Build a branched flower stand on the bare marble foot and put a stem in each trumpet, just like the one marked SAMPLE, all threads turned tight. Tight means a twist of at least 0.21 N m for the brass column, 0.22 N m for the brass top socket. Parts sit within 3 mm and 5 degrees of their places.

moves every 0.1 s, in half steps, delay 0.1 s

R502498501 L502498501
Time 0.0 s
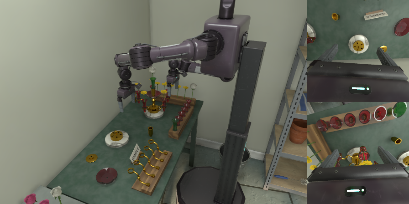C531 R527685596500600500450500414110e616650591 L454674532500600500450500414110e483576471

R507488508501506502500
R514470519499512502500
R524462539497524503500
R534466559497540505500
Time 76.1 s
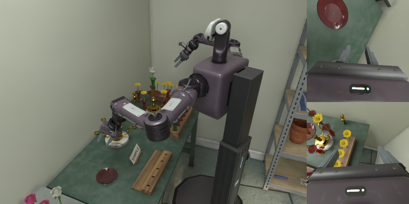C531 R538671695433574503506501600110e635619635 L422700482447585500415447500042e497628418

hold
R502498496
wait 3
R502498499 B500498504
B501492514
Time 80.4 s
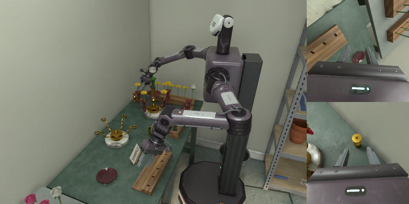C531 R459723676442575467450500587050e566640673 L478700438455585472428447456042e576628424

hold
hold
hold
hold
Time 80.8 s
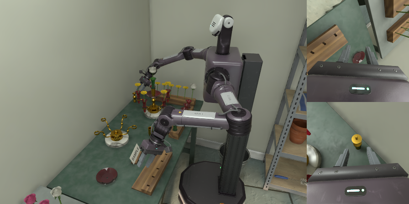C531 R459724676442574467451500587050e565640673 L478700438455585472428447456042e576628424

R492510494
R482524488
R478530484
R476530484
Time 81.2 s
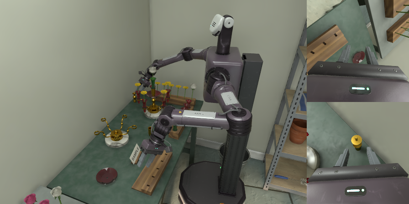C531 R456727674442574467450500587050e560643669 L478700438455585472428447456042e576628424

R476530484
R478532484
R482526486
R486518488
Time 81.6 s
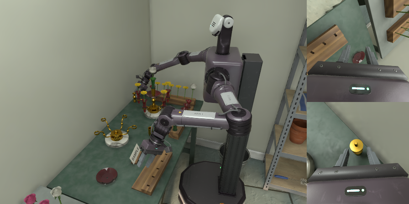C531 R450735671442574467450500587050e552648661 L478701438455585472428447456042e576628424

R494510494
hold
hold
R504498500500500502474
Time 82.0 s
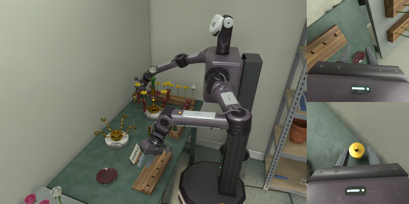C531 R448737669442574467450500587050e551649658 L478701438455585472428447456042e576628424

hold
R504498500
hold
hold
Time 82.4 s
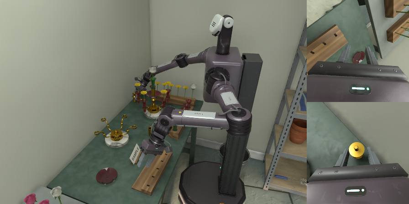C531 R448737669442574467450500587050e551650658 L478701438455585472428447456042e576628424

hold
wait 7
R504496502
hold
hold
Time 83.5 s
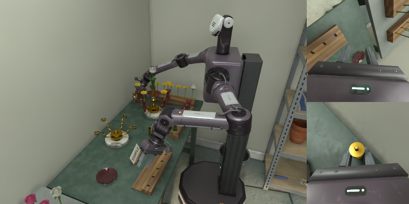C531 R448737670442574467450500587031e551649658 L478701438455585472428447456042e576628424

hold
R504474498
R504448496
R500422490500502500500
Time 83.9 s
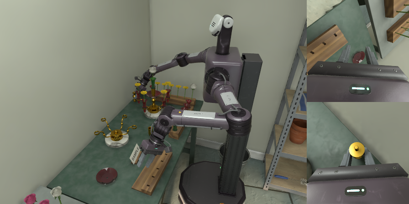C531 R448732669442574467451500587031e554646662 L478701438455585472428447456042e576628424

R498406484
R496396482500502500500
R494394480
R492394478498504500500
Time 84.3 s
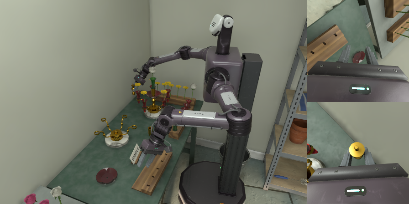C531 R447710666441575469452499588031e559635670 L478700438455585472428447456042e576628424

R492396472498506500500
R488404456500508500500
R484416440500510502500
R480428426500514502500
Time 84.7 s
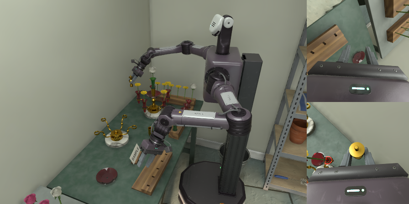C531 R443690656439574472458500591031e561628672 L478700438455585472428447456042e576628424

R478436420500516500500
R482438414500516500500
R486440414498516500500
R492440414498518502500
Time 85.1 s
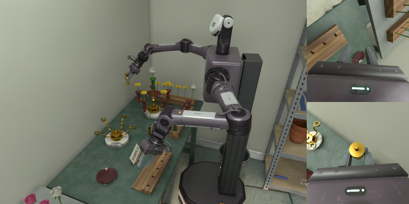C531 R439678640437575479469500595031e558625670 L478701438455585472428447456042e576628424

R496442414500518502500
R502450410500518500500e462472466
R508460408500520500500
R520486408500520500500
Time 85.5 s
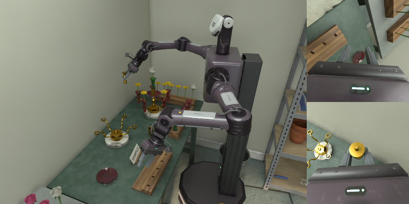C531 R438666618434574490485500599031e549619662 L478701438455585472428447456042e576628424

R528508406500520500500
R536528410500520500500
R542534416500520500500
R546536418500520500500
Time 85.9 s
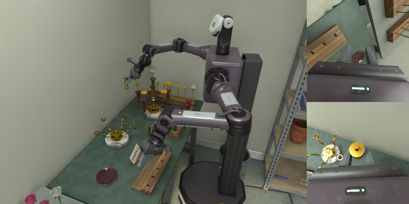C531 R445671597433574501500500600031e541620653 L478701438455585473428447456042e576628424

R548536416500520500500
R552536418498518500500
R558540424498518500500e462494430
R554554438500516500500e470470428
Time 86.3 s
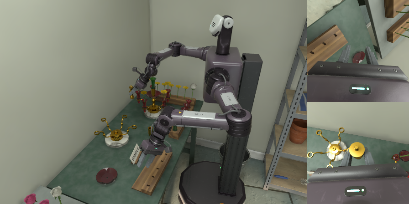C531 R455679581434575508513500599031e534622643 L478701438455585473428447456042e576628424

R548570450500512500500e474474430
R538586466500510500500e480508442
R528594478500508500500
R524600484
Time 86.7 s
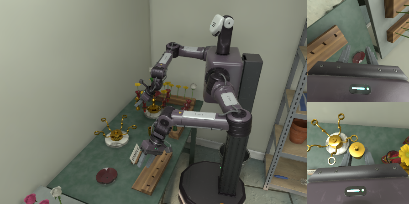C531 R464700570435574516523500597031e528622627 L478701438455585473428447456042e576628424

R520598486500504502500
R520594486500504502500e500566470
R520590486
R514572492498502500500
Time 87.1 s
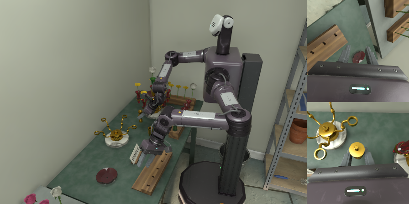C531 R468722566435574517525500597031e528636621 L478701438455585473428447456042e576628424

R508554496
R506542498500500500500
R506532500
R504516502
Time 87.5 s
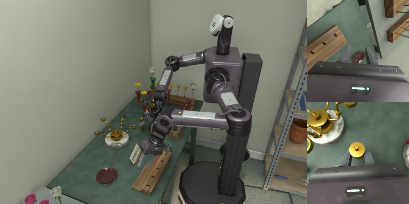C531 R469733566435574518526500597031e528641618 L478701438455585472428447456042e576628424

hold
hold
hold
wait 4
R502504502
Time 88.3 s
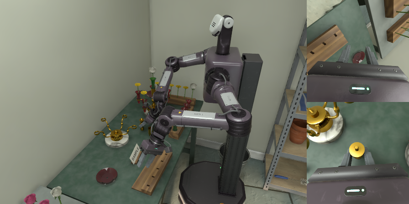C531 R468733566435574518526500597031e528641618 L478701438455585473428447456042e576628424

R502510502
R502510502
R502508502
R504506502
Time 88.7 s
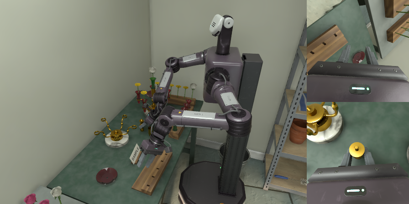C531 R468736566435574518526500597031e529643618 L478701438455585473428447456042e576628424

R504504500
hold
hold
R502498502500500500513
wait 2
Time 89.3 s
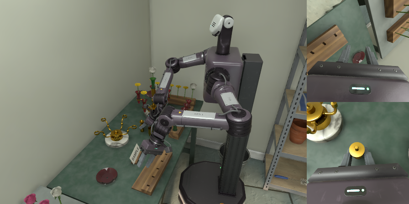C531 R468737566435574518526500597031e529643617 L478701438455585473428447456042e576628424

hold
hold
hold
R504496502
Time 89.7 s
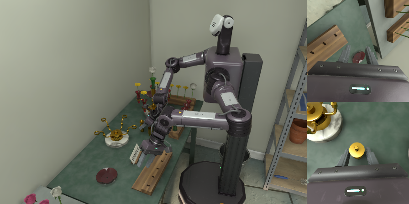C531 R468737566435574518526500597044e529643617 L478701438455585472428447456042e576628424

R516484498
R528468494
R536456490
R538450488
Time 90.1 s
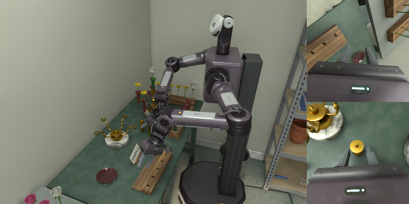C531 R473731565435574517526500597044e529642619 L478701438455585473428447456042e576628424

R532438486e496484492
R524424482e492472484
R520414476e488450470
R520410474e486420458
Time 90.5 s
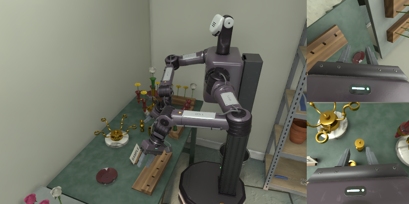C531 R479715560435574517526500597044e527635617 L478701438455585472428447456042e576628424

R518410474e488400454
R518418478e498400458 Le494500500
R514438484e504422464
R512460492e508444476
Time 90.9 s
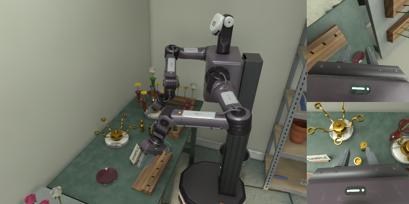C531 R482698555435574517526500597044e526615609 L479701438455585473428447456042e576628424

R506476496
hold
hold
hold
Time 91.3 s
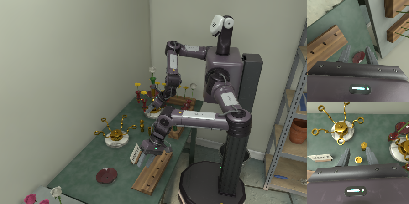C531 R483695554435574518526500597044e527611607 L478701438455585473428447456042e576628424

R502498502
R502490502e500492498 L504490500e496490500
R502476502e500478498 L502474502e496476500
R504460502e500466498 L502460502e496464500
R504450502e500460500 L504450502e496460500
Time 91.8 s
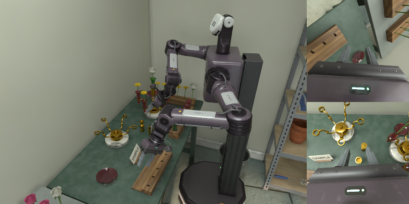C531 R482691554435574518526500597044e527606607 L478697438454585473428447456042e576623424

R504452502e500460500 L504452502e496462500
R502456502e500460498 L502454502e496460500
R502460502e500462498 L502460500e494458500
R502462502e500466498 L502462502e494462500
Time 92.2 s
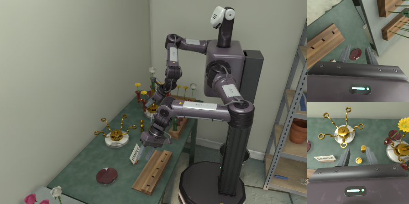C531 R483681555435574518526500597044e527597608 L478687438455585473428447456042e576615424

R502464500e500468498 L502464502e496466500
R502468502e498470496 L502466502e496466500
R504464502e498464496 L502462500e496460500
R504466502e498464496 L502466502e496456500
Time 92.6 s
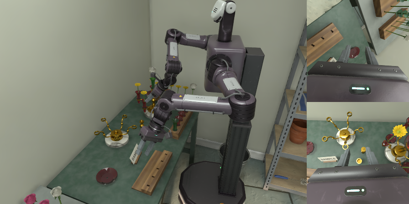C531 R482674554435574518526500597044e527591608 L478680438455585473428447456042e576609424

R504480502e498476496 L504480502e492468500
hold
hold
hold
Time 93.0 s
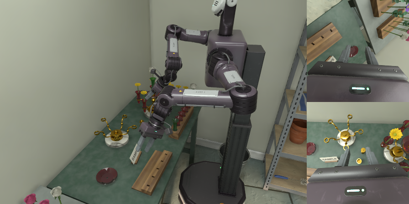C531 R483670555435574518526500597044e527586607 L478676438455585472428447456042e576602424

hold
hold
B500501497
B500504485
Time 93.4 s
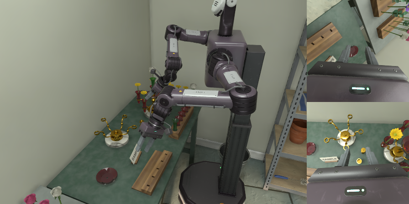C531 R483670555435574518526500597044e527586607 L478676438455585472428447456042e576602424

B500508469
R500498500 B500512454
B501514443
B501516436
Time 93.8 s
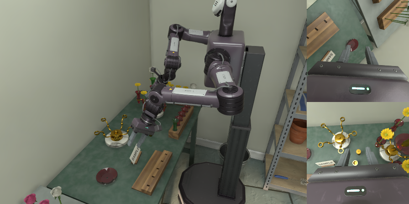C531 R483670566438574526539500592044e534586612 L463676451451585479422447466042e558602424

B501516436
R505498503 B501515440
B501513449
B500509462
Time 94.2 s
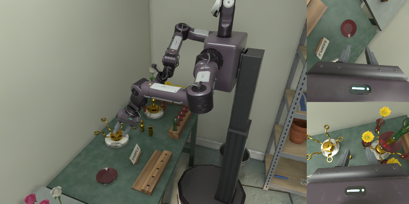C531 R486670582444574537555500583044e544586618 L445676473448585488417447481042e533602429

B500505479
hold
hold
hold
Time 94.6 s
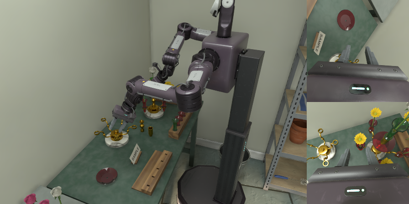C531 R487670585446574539558500581044e547585619 L442675478448585490417447484042e529602430

hold
hold
R519500516496504500500e506488511 L508506521501496497508
R537500535492508496500e519466527 L516516543504492492500
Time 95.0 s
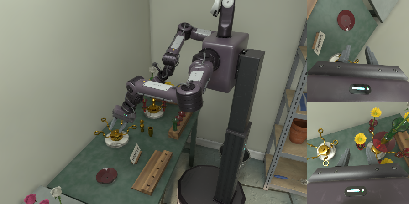C531 R487670585446574539558500581044e547586619 L442676478448585490417447483042e529602430

R553502555488510496500e529450538 L525524567505488490500
R566504567483512496500e542436544 L531532582506484487500
R572504571483514494500e552432547 L531534589508484486500
R573504571482516492500e557458562 L531536589507484485500
